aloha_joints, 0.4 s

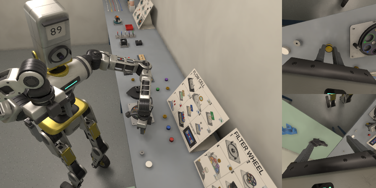R joints 159 46 -119 98 -43 109 -132, 327 -236 1313, 0 0 -100, 0 100 0, 110. L joints 68 43 -82 105 73 -87 80, 425 172 906, 0 0 -100, -34 94 0, 24. Torso joints 462. Base. Camera 769 -427 1833, -38 62 -68, 84 55 3
[1.191, 0.758, -1.423, 1.824, 1.273, -1.525, 1.400, 0.22, 2.774, 0.811, -2.076, 1.717, -0.742, 1.896, -2.307, 1.00, 0.462, 0.000, 0.000, 0.000]

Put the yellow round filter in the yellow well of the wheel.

[1.216, 1.013, -1.394, 2.106, 1.347, -1.559, 1.461, 0.00, 2.775, 0.812, -2.076, 1.717, -0.743, 1.896, -2.307, 1.00, 0.462, 0.000, 0.000, 0.000]
